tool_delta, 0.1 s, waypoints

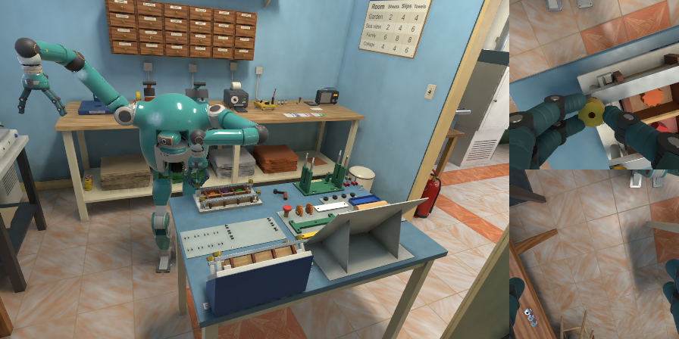R -817 398 1154, 0 100 0, 99 0 17, 126, tips 0 -75 146, 12 74 147, -12 74 147. L -209 716 1222, 0 100 0, 100 0 0, 14, tips 0 16 145, 12 -15 146, -12 -15 147. Base. Camera 805, 4 45 89, 100 -9 0

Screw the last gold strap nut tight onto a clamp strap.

R501500499500500500500 L500500505500500500487t500480491i500515494m500517493 B500500500
